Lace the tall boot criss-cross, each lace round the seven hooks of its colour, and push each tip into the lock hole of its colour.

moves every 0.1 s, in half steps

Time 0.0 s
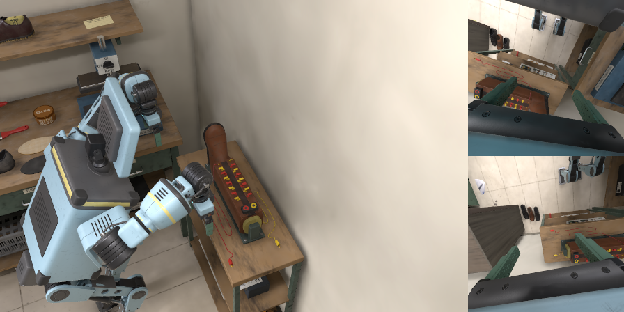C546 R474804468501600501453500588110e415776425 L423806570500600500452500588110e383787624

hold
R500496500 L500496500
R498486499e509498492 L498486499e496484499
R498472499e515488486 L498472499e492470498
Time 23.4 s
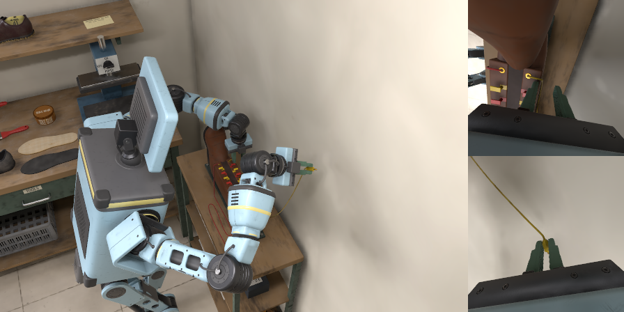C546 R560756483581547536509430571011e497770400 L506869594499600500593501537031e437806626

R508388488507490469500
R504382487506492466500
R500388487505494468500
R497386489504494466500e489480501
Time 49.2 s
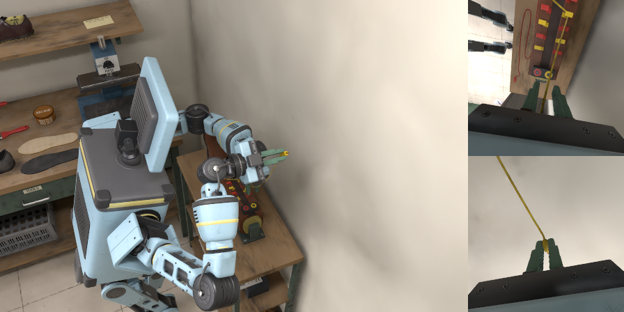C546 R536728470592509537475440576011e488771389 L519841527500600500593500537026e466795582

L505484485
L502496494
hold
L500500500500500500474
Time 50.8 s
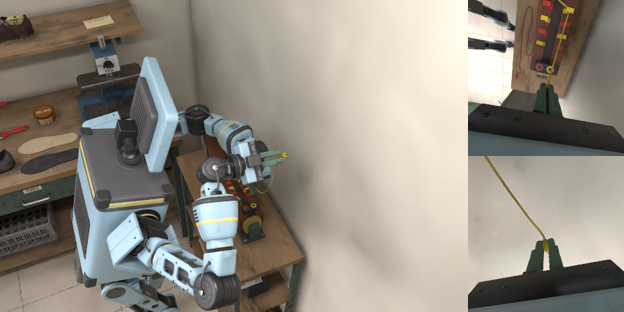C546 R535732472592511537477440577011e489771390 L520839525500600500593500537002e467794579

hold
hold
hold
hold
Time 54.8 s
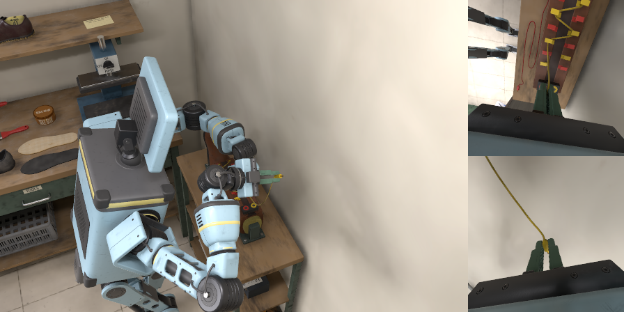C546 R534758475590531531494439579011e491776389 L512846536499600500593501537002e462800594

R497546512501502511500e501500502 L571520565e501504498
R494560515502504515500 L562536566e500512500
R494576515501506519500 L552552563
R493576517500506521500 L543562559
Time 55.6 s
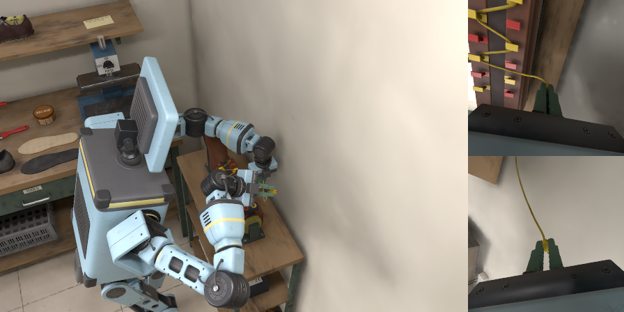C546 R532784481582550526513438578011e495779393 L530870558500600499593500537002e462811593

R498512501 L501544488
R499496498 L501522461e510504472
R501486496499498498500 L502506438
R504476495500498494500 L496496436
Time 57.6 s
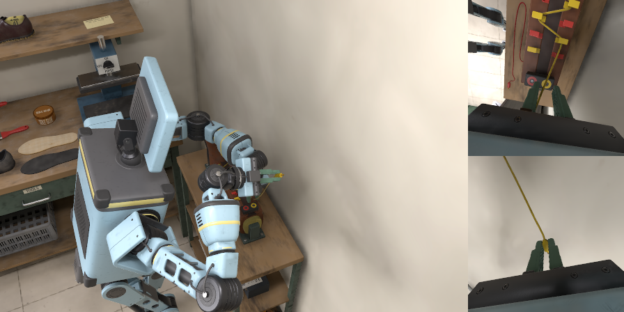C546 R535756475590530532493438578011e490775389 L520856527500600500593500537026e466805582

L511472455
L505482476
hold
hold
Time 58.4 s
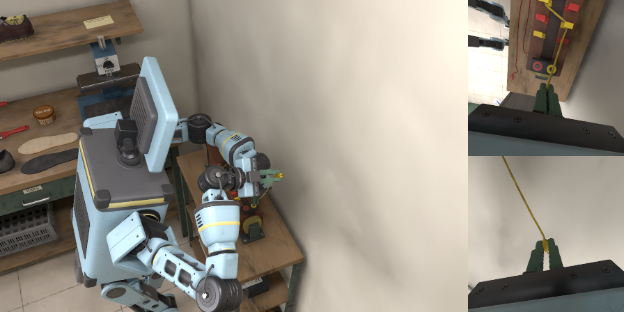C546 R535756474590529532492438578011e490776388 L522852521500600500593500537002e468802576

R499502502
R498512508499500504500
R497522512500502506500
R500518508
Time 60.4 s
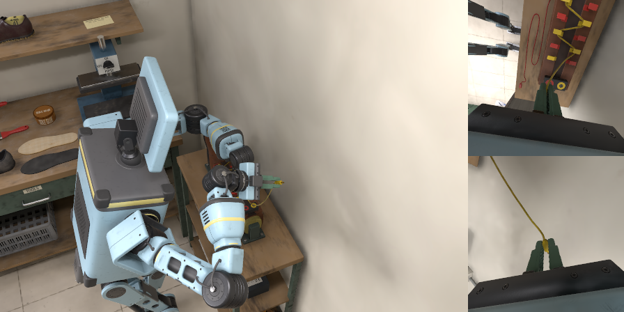C546 R536772480587541528504438578011e494777392 L506849528500600500593500537002e463803591

R504590520500506523500e518512518 L427538514e478520546
R504592522499506525500e521514521 L428554518
R504582520500508521500e521510521 L436568519
R506568516499506516500e517510520 L450578514
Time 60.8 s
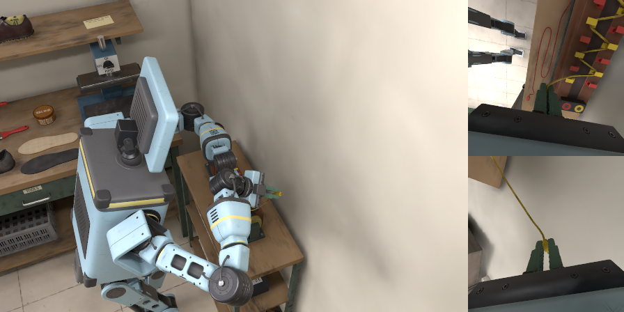C546 R537791484580555524518440578011e498780396 L491860532500600500593500537002e459809601

R507548512499504512500e514510517 L472580510e490528514
R508534509499502510500 L488580505e486538504
R509514505 L504554493
R510504503 L514532481
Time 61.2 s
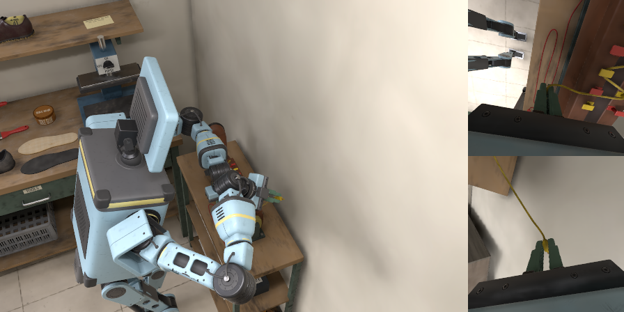C546 R539799487576561522524442578011e500781399 L487875532499600500593501537002e456817602

R510494501501500498500 L534514464
R509484498501500496500 L551500455
R506476495500498494500 L550492458
R504468493500496492500 L540484472
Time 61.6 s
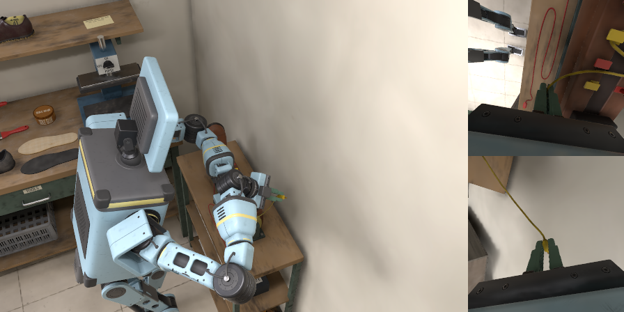C546 R541796486578559522522441578011e500781399 L496876524499600500593501537002e461818592

R503458490501496490500 L527460485
R503448488502496486500 L520434497
R505444489500496485500 L524424518
R506440487500496485500 L532432534
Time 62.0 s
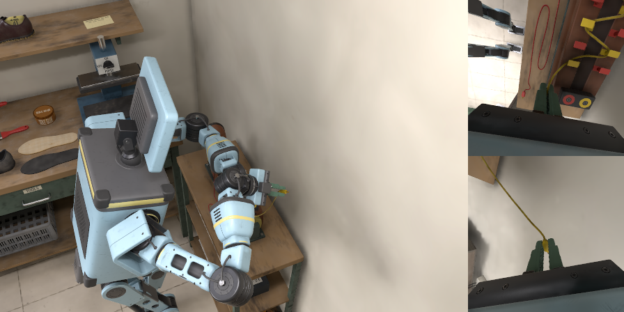C546 R542786484582551525514439578011e498780396 L502864524500600500593500537002e463812590

R508432486501496484500 L532450541
R506430485499494481500 L523468536500500500524e497474518
R503456490500496487500 L512486522
R501484496 L504494507
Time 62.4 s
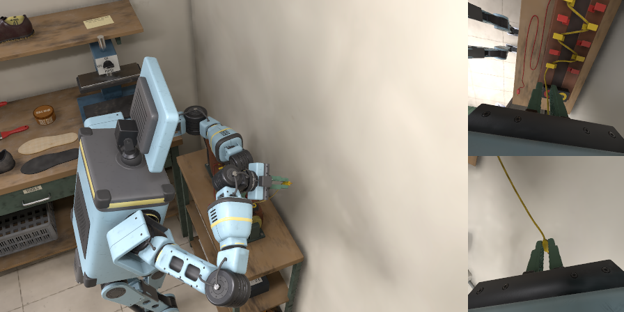C546 R543773481586542528504438579011e495778394 L507856531499600500593501537023e463807593

hold
hold
hold
hold
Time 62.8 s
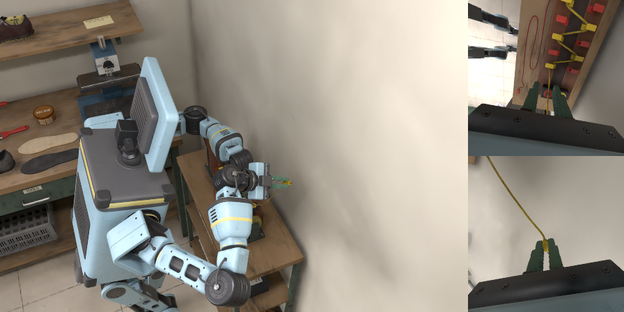C546 R543772481586542528504438578011e495778394 L507856531499600500593501537026e463806593

hold
hold
hold
hold
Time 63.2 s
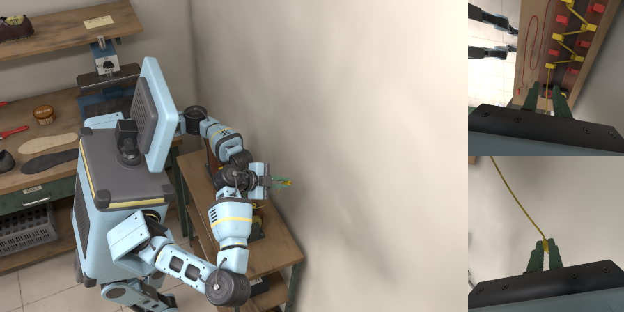C546 R543772481586542528504438578011e495778394 L507856531499600500593501537026e463806593

hold
hold
hold
hold
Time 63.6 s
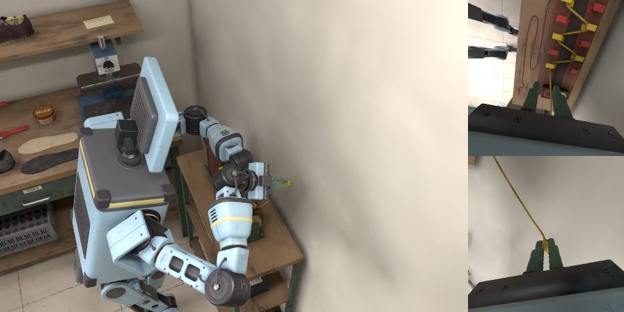C546 R543772481586542528504438578011e495778394 L507856531499600500593501537026e463806593

hold
hold
hold
hold
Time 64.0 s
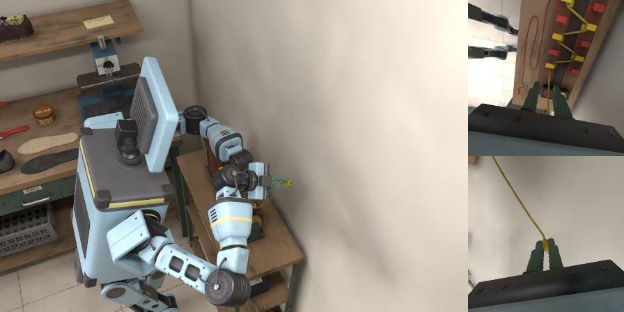C546 R543772481586542528504438578011e495778394 L507856531499600500593501537026e463806593

hold
hold
hold
hold
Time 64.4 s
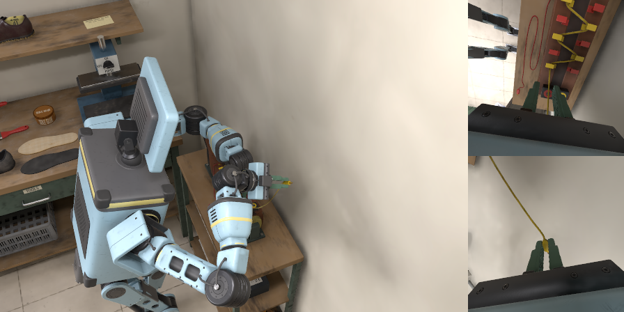C546 R543772481586542528504438578011e495778394 L507856531499600500593501537026e463806593

hold
hold
hold
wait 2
R496498505501500502500 L498494506
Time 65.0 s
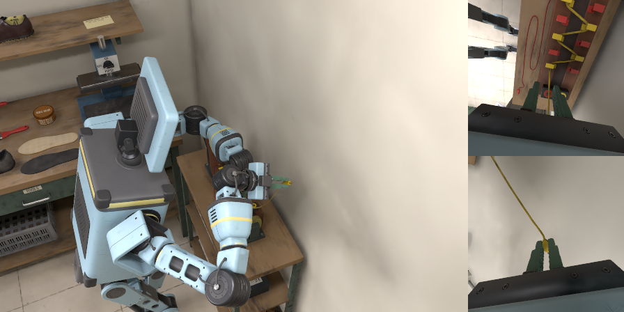C546 R543772481586542528504438578011e495778394 L507856531499600500593501537026e463806593

R493494510504498507500 L494486513
R488486519508498515500e500476513 L490474526
R483482528510498522500e507472525 L486466540
R477476537512498529500e513472533 L484462556
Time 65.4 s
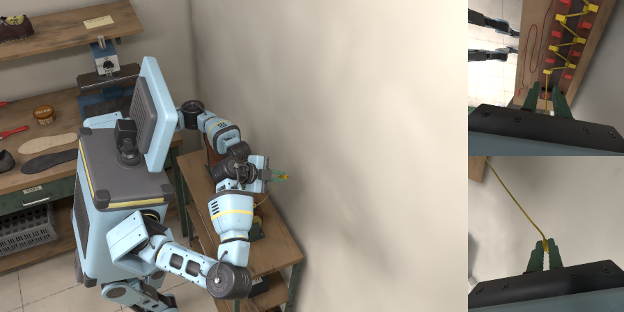C546 R540769486580551533512434574011e496774397 L505850538500600500593500537026e460803598

R475478541513496533500e514474537 L479470571
R474470540515496534500 L482474582
R471472541515496534500 L482488590
R472468544515496534500 L482492590501500498500
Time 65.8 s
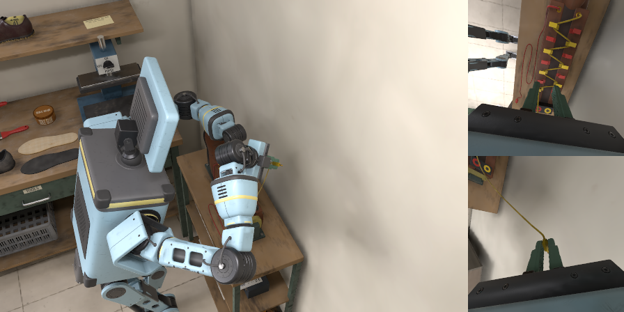C546 R534763495564565541527431567011e499769405 L501846556500600500593500537026e452802611

R476472545515496534500 L482498589
R482476553515496534500 L487498580
R492482562515496534500 L489498566
R502488570515496534500 L491500545e474494524
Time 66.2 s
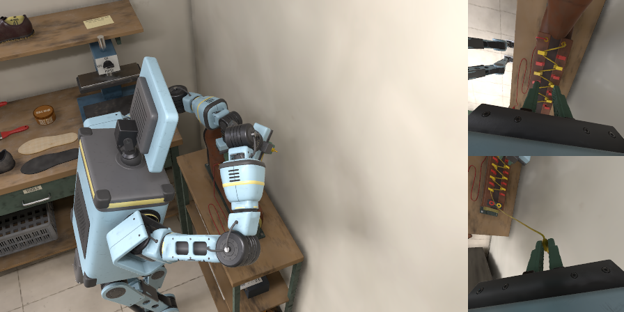C546 R531758508544574551543433560011e503765416 L498845572500600500593500537026e442803622

R510490578517496534500 L494500527
R513494583517498534500e517494570 L499498512
R515498582516498532500e514498567
R514512571514496529500e514510552
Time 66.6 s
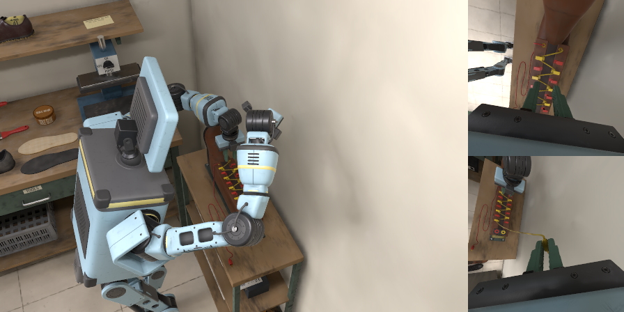C546 R534758525524576561558439554011e506763431 L497845575500600500593500537026e440802624

R514534558514496529500
R513558541513498527500 L501500498
R513580527512498524500
R509594517512496524500
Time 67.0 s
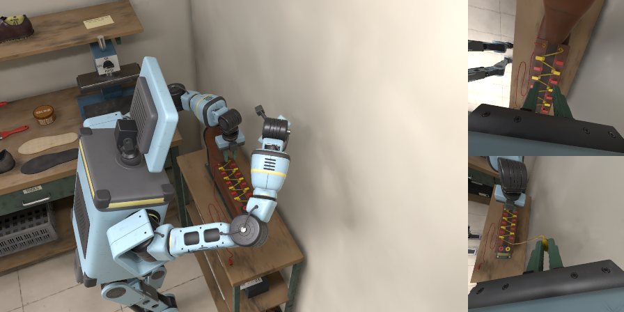C546 R537772534507573568568446550011e511773435 L497845574500600500593500537026e440802624

R509600513512496524500
R509604513512498524500e514570479
R507604511512498524500
R505602506510496524500
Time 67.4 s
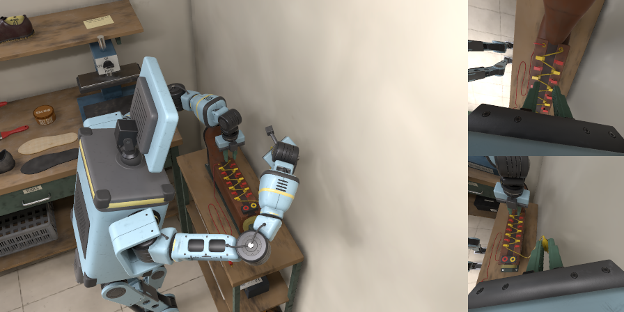C546 R538795536493566574576456547011e514788431 L497845574500600500593500537026e440802624

R503604503511496526500
R499602502513498527500
R499602498513498527500
R491600495512496529500
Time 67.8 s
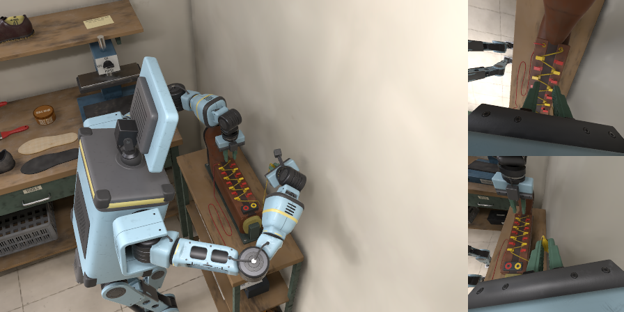C546 R538817536479556580583467545011e514806428 L497845574500600500593500537026e440802624

R483596493512496529500e489568482
R474590490514498531500
R465582485514498531500
R455576483514496531500
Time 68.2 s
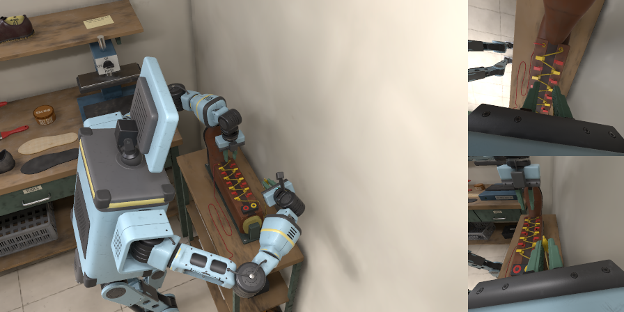C546 R532837534465541584588483544011e511822423 L497845574500600500593500537026e440802624

R451570481514496531500
R453564482514496529500
R459556484511496526500
R470544489507498519500
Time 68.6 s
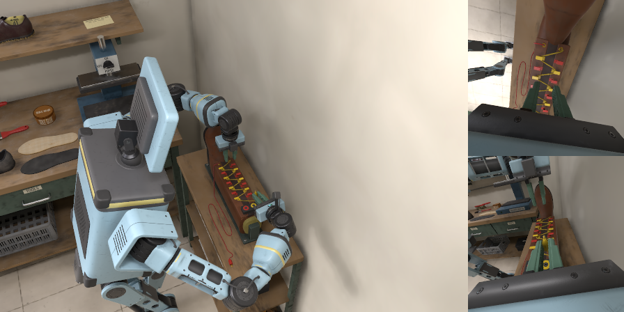C546 R522850530456525586589497546011e504836418 L497845574500600500593500537026e440802624

R479534494505498512500
R487520496504498507500
R492512498
R498506499
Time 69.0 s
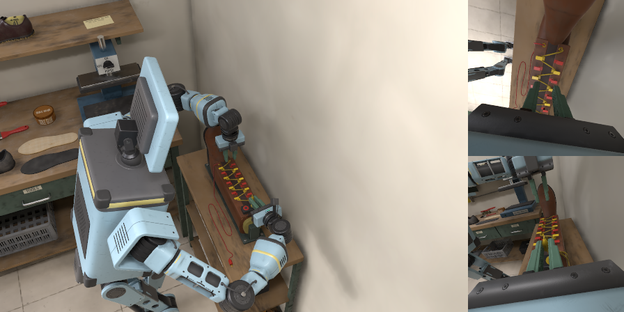C546 R520854529455521587589500547011e502840418 L497845574500600500593500537026e440802624

hold
hold
hold
hold
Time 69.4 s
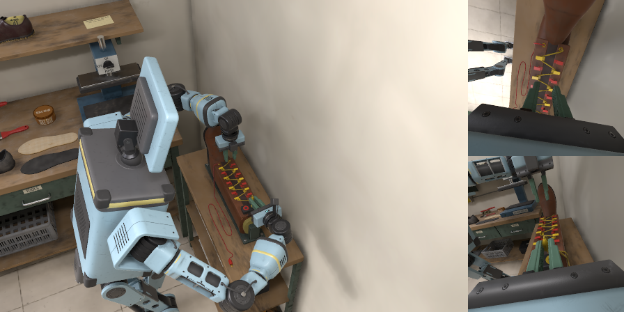C546 R520854529455521587588500547011e502840418 L497845574500600500593500537026e440802624

hold
hold
R504504495
R507508492501500502500
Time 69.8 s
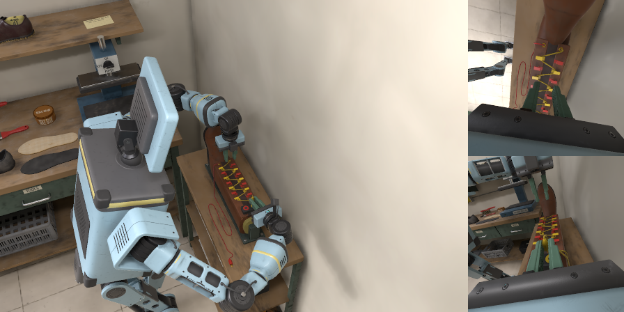C546 R520855529454521587589500547011e501840418 L497845574500600500593500537026e440802624

R506508493
R502508499500500500500
R500508500
R499512502
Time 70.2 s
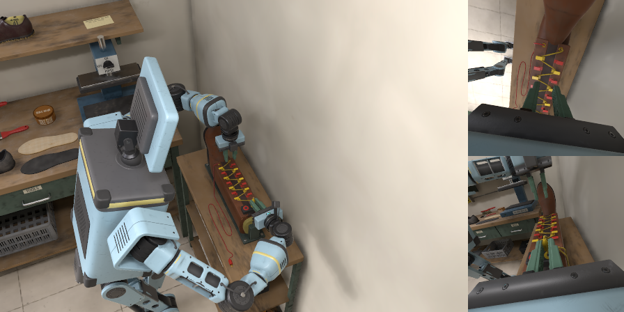C546 R521857528454520587589500546011e501841418 L497845574500600500593500537026e440802624

R499514502498500499500
R500516500
hold
hold
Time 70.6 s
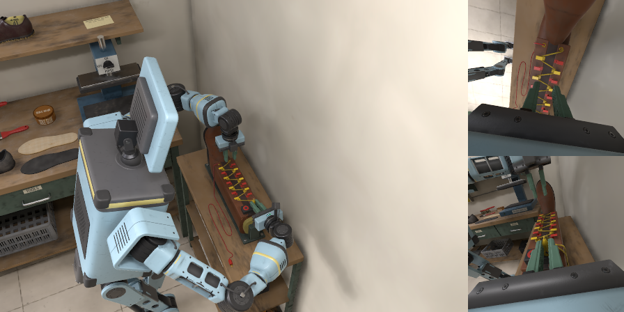C546 R521858528455520587589500546011e501842418 L497845574500600500593500537026e440802624

R497506503498500499500
hold
hold
R498514501
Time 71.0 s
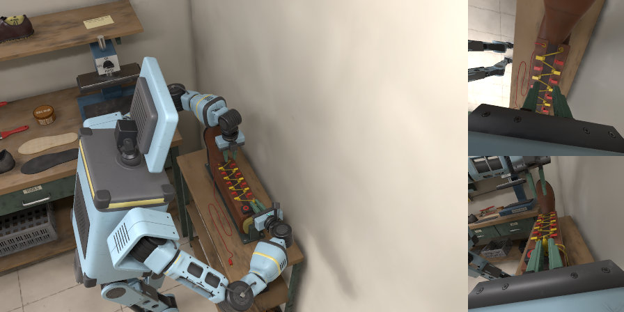C546 R521858528455521587589500546011e501842418 L497845574500600500593500537026e440802624

R498522499498500499500e499500502
R498530499494500498500e501498502
R498534501492500498500
R498528501
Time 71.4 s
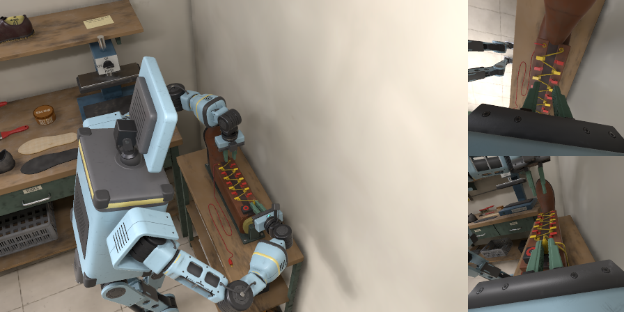C546 R521860528455520587589499546011e501842418 L497845574500600500593500537026e440802624

R498528501492500498500
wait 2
R498520501492500498500
R498514499494500498500
R498506499498500501500
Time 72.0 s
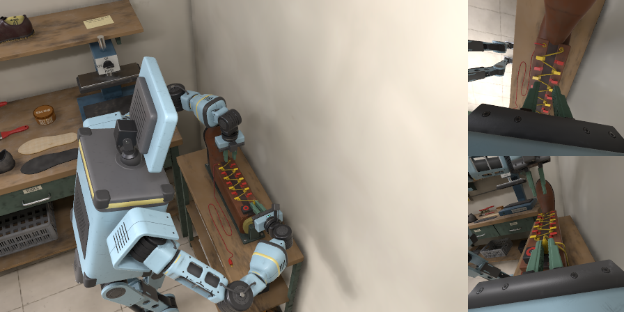C546 R521860528455520587589499546011e500842418 L497845574500600500593500537026e440802624

R498500499
R498498499
R498498499500498500500
hold
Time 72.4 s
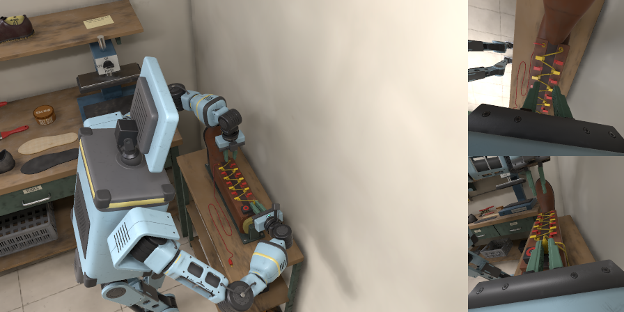C546 R521860528455521587589500546011e501842418 L497845574500600500593500537026e440802624

hold
R498498499500500500510
hold
hold
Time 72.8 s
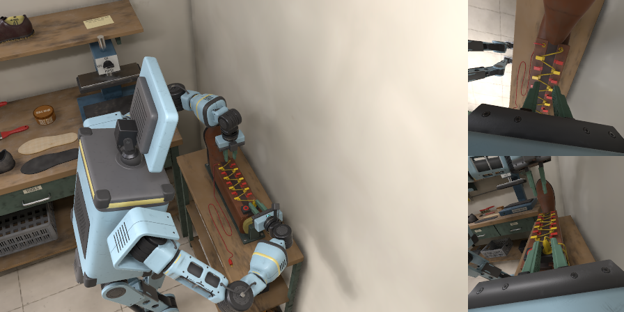C546 R521859528455521587589500546021e500842418 L497845574500600500593500537026e440802624

hold
hold
R504498495
R505496489
R510492480498500499500
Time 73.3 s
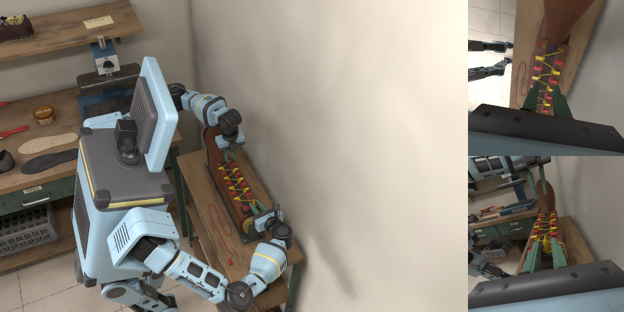C546 R522859527455521587589500546021e500841417 L497845574500600500593500537026e440802624

R511490470496500499519
R506490460490500497500
R496496457483502493500
R486500456476502489500
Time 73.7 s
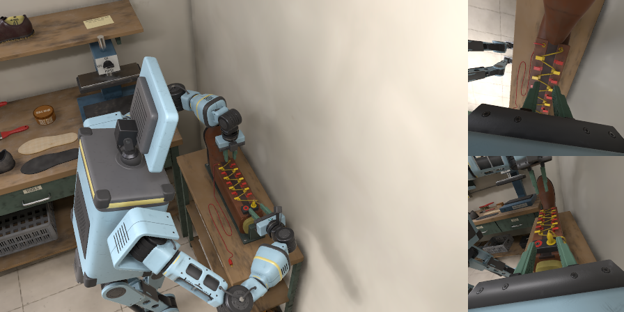C546 R523857519456528585589501545040e500837410 L497845574500600500593500537026e440802624

R478506456472502488500
R473510459469504487500
R471512458467504486500
R471510458467502486500e498450466
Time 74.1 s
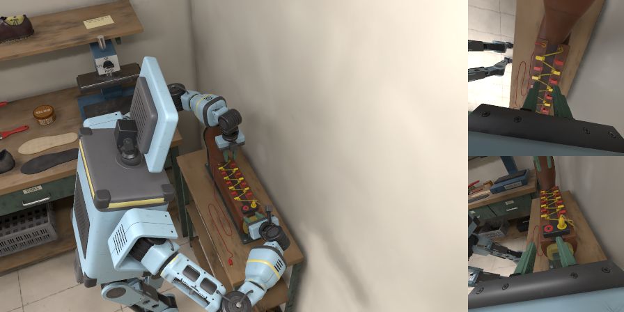C546 R517859510462551577590502543040e499827400 L497845574500600500593500537026e440802624

R471510458466502488500
R471510458466502488500
R469510455467502486500
R471510456467502486500
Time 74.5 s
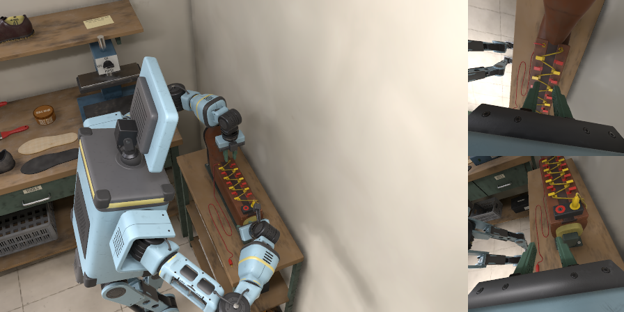C546 R511861500470572562592504540040e497818395 L497845574500600500593500537026e440802624

R472508454465502485500
R471508456465502485500
R472508454467502486500
R473512459466502488500
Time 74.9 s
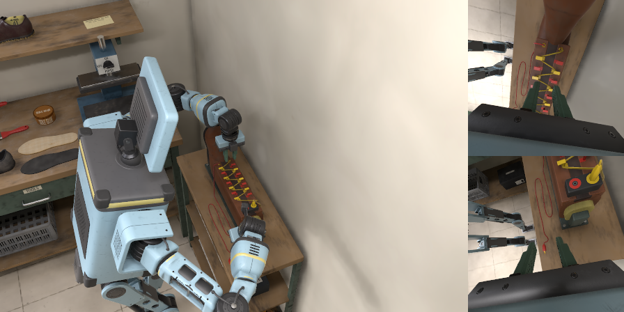C546 R504863490480589542593504537040e497814392 L497845574500600500593500537026e440802624

R474518461466504488500
R479528473467504486500
R484542483467502486500
R489556495465502485500e535516556
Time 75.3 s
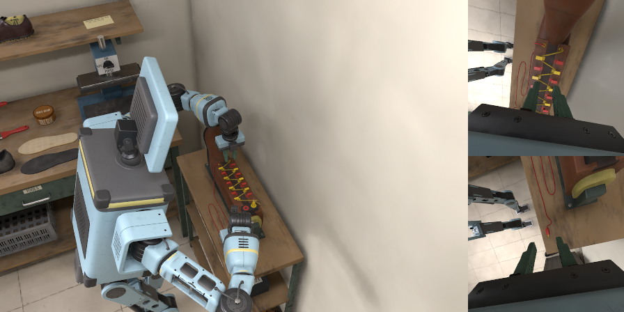C546 R500869484490598518594503533040e500814397 L497845574500600500593500537026e440802624

R493564502467502486500
R496560507472502488500
R498550508478502491500e507566552
R498546508479502492500e489596545
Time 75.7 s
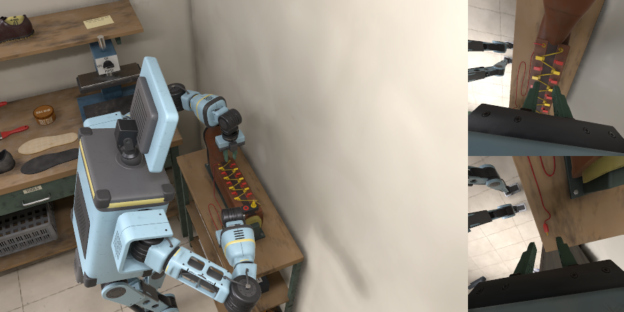C546 R499882485499600497595502531040e506823410 L497845574500600500593500537026e440802624

R496552507481502492500e481598544
R495558511480502490500e478586548
R495556511484502491500e482562540
R495544509489500495500e488538528
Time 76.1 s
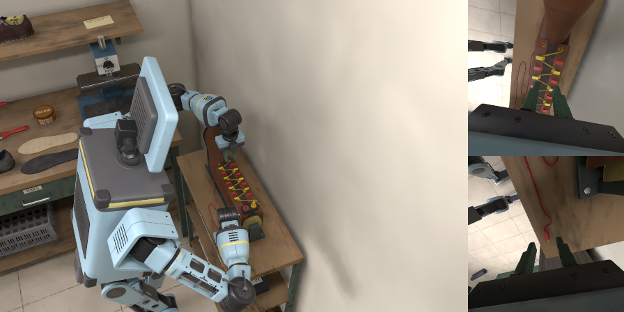C546 R497893487505598483596501529040e501841420 L497845574500600500593499537026e440802624

R496532505
R498518506
R499510502
hold
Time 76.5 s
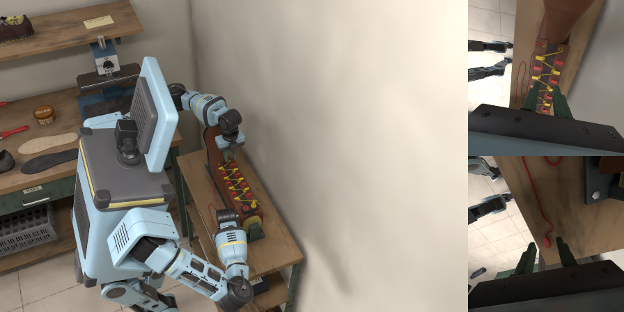C546 R497898488505598480596501530040e500844422 L497845574500600500593500537026e440802624

R500500500
hold
R500500500500500500488
R502502501501502498500
R502506499501506498500e492512500
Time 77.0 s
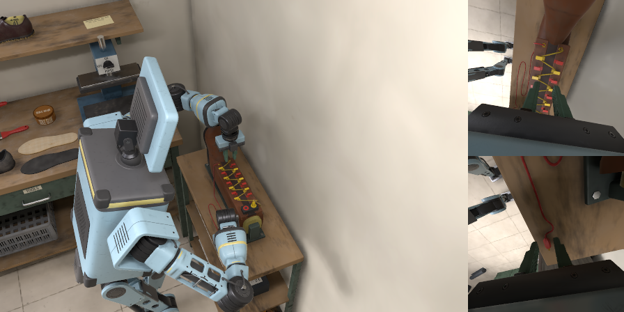C546 R497899488506598481596500529028e500844422 L497845574500600500593500537026e440802624

R503508497498506499500e488518499
R503510497498506499500e486518498
R502508499e490512497
R501510498500502500500
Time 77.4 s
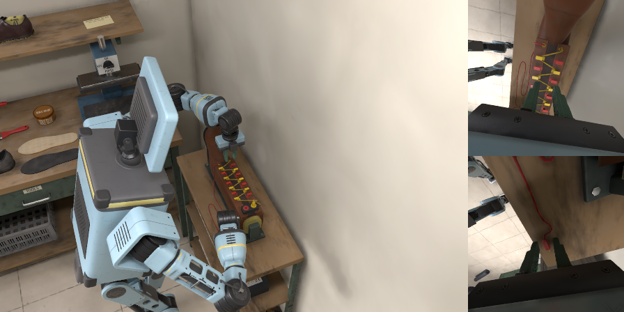C546 R498900488505598480597500525028e498848422 L497845574500600500593500537026e440802624

R501510498
R501508498
R499510498
R501510498
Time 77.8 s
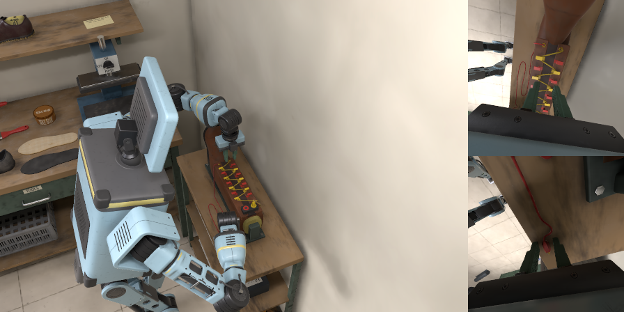C546 R498903487505598480597500525028e497849421 L497845574500600500593500537026e440802624

R501510498
R501510498
R500500500
hold
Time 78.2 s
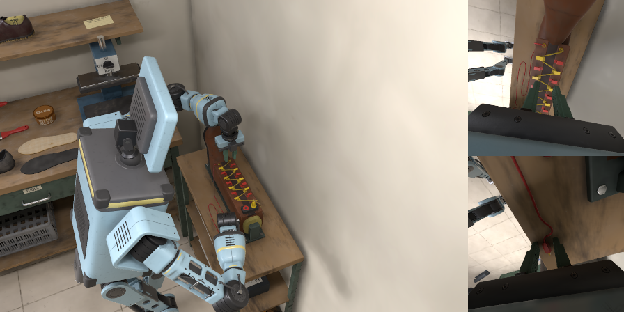C546 R498903487505598480597500525028e497849421 L497845574500600500593500537026e440802624

hold
hold
hold
hold
